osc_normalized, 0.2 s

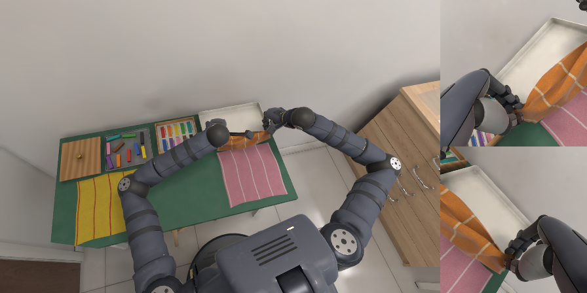R 539 -250 139, 0 0 -100, 98 20 0, 2, tips 15 38 124, 21 54 126, 4 57 125, -13 50 121, -28 52 109. L 547 -48 135, 0 0 -100, -96 26 0, 1, tips 15 -36 125, 22 -52 126, 4 -52 125, -13 -47 122, -28 -50 109. Base. Camera 110 106 924, 45 -16 -88, -28 -96 3

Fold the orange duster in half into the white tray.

[0.053, -0.002, -0.082, 0.000, 0.000, 0.000, 0.99, 0.000, 0.000, 0.000, 0.000, 0.000, 0.000, 0.000, 0.000, 0.000, 0.000, 0.000, 0.000, 0.000, 0.000, 0.000, 0.054, -0.001, -0.082, 0.000, 0.000, 0.000, 0.99, 0.000, 0.000, 0.000, 0.000, 0.000, 0.000, 0.000, 0.000, 0.000, 0.000, 0.000, 0.000, 0.000, 0.000, 0.000, 0.000, 0.000, 0.000]
